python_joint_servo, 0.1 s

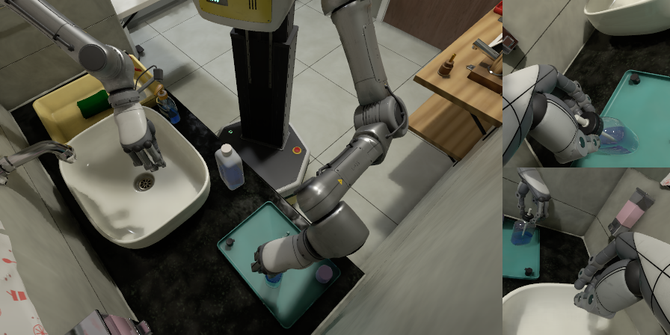R joints 99 50 -106 117 -144 36 -88, 564 -31 247, 10 19 -98, 83 53 18, 3, tips 17 41 134, 26 60 135, 7 60 135, -11 44 71. L joints 30 38 -14 90 67 -78 -37, 668 311 132, 1 0 -100, -51 86 0, 29, tips 15 -28 133, 26 -73 135, 6 -73 135, -12 -46 60. Torso joints 770. Base. Camera 844 350 856, -47 -22 -85, -36 93 -4
right.servo_j([1.727, 0.880, -1.852, 2.039, -2.521, 0.620, -1.530])
right.gripper.move(0.003)
right.move_thumb(0.017, 0.041, 0.134)
right.move_index(0.026, 0.060, 0.135)
right.move_middle(0.007, 0.060, 0.135)
right.move_ring(-0.011, 0.044, 0.071)
left.servo_j([0.520, 0.665, -0.244, 1.569, 1.170, -1.367, -0.649])
left.gripper.move(0.029)
left.move_thumb(0.015, -0.028, 0.133)
left.move_index(0.026, -0.073, 0.135)
left.move_middle(0.006, -0.073, 0.135)
left.move_ring(-0.012, -0.046, 0.060)
torso.move(0.770)
base.move(0.000, 0.000, 0.000)

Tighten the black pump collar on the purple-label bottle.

right.servo_j([1.730, 0.879, -1.855, 2.034, -2.515, 0.615, -1.532])
right.move_thumb(0.017, 0.041, 0.135)
right.move_ring(-0.011, 0.044, 0.072)
left.servo_j([0.558, 0.669, -0.264, 1.485, 1.262, -1.405, -0.812])
left.gripper.move(0.014)
left.move_thumb(0.020, -0.069, 0.116)
left.move_index(0.023, -0.056, 0.129)
left.move_middle(0.006, -0.052, 0.127)
